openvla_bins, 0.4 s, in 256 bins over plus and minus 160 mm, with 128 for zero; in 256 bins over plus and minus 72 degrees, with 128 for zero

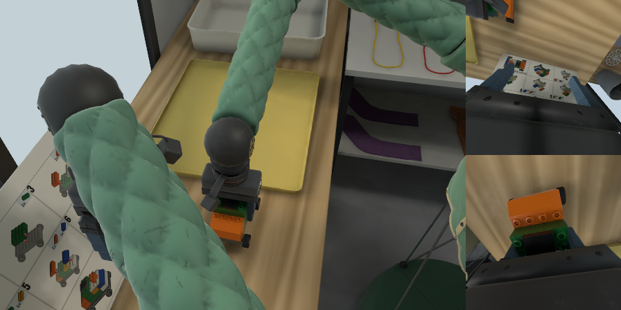R 1 120 879, 3 68 73, -97 -14 18, 64. L -157 89 600, 3 69 72, -20 71 -67, 110. Camera 780, -3 -69 -73

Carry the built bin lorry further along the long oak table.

128 128 129 128 128 128 115 128 128 128 128 128 128 255
